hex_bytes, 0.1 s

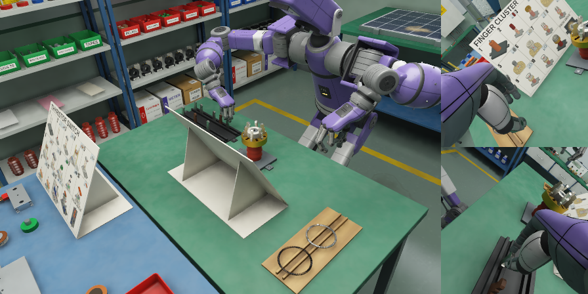R -22 731 1234, 0 100 0, 65 0 -76, 3, tips 15 33 125, 16 59 126, 6 44 74, -10 40 66. L 282 591 807, 0 100 0, 97 1 26, 33, tips 15 -22 124, 24 -71 125, 6 -71 125, -10 -40 66. Base. Camera 794, -4 58 81, 100 7 0

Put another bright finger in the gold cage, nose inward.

800800800800800800FFF8008327F480D7C97F38008007E68008007E6800800800800800800A64800800800800800800800800800800800800800800800
